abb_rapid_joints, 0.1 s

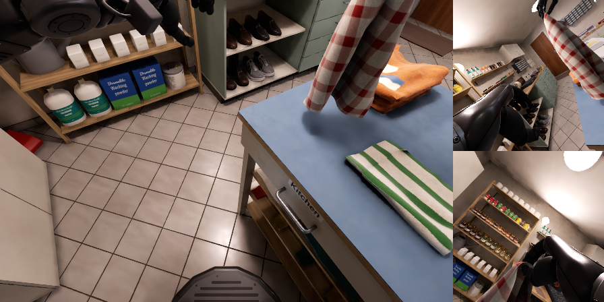R joints 132 61 -87 78 124 -44 -18, 577 -291 1341, 59 45 -67, 54 40 74, 1, tips 16 41 122, 20 56 125, 4 58 125, -12 53 122, -28 55 109. L joints 101 47 -73 117 55 -50 48, 534 51 1121, 46 -33 -82, -66 48 -57, 50, tips 15 -14 124, 21 -79 125, 4 -79 125, -13 -80 121, -28 -81 110. Torso joints 228. Base. Head 0 49. Camera 121 -1 1305, 58 0 -81, 0 -100 0
T_ROB_R: MoveAbsJ [131.9,60.7,-87.0,77.6,124.2,-44.4,-17.8], vmax, fine, tool0;
T_ROB_R: g_MoveTo 1.4;
T_ROB_R: Set_thumb [16.0,40.8,122.5];
T_ROB_R: Set_index [20.4,56.2,124.7];
T_ROB_R: Set_middle [4.4,58.2,125.0];
T_ROB_R: Set_ring [-12.5,53.1,121.7];
T_ROB_R: Set_little [-27.6,54.7,109.2];
T_ROB_L: MoveAbsJ [101.3,46.8,-73.5,116.8,55.1,-49.8,48.3], vmax, fine, tool0;
T_ROB_L: g_MoveTo 50.0;
T_ROB_L: Set_thumb [14.8,-14.1,124.1];
T_ROB_L: Set_index [21.1,-78.8,125.3];
T_ROB_L: Set_middle [4.0,-79.3,125.0];
T_ROB_L: Set_ring [-12.6,-79.8,121.5];
T_ROB_L: Set_little [-27.8,-81.5,109.7];
Set_torso [228.4];
Set_base [0.0,0.0,0.0];
Set_head [-0.1,48.6];

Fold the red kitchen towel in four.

T_ROB_R: g_MoveTo 0.0;
T_ROB_R: Set_thumb [16.5,48.0,119.8];
T_ROB_R: Set_index [20.2,50.4,122.6];
T_ROB_R: Set_middle [3.7,56.4,123.8];
T_ROB_R: Set_ring [-12.5,53.6,121.7];
T_ROB_R: Set_little [-27.6,54.6,109.2];
T_ROB_L: g_MoveTo 50.3;
T_ROB_L: Set_thumb [14.6,-13.9,124.1];
T_ROB_L: Set_index [21.1,-78.3,125.3];
T_ROB_L: Set_middle [4.0,-79.4,125.0];
T_ROB_L: Set_ring [-12.6,-80.0,121.5];
T_ROB_L: Set_little [-27.8,-81.6,109.6];
Set_base [0.0,-0.2,0.0];
Set_head [-0.1,48.5];
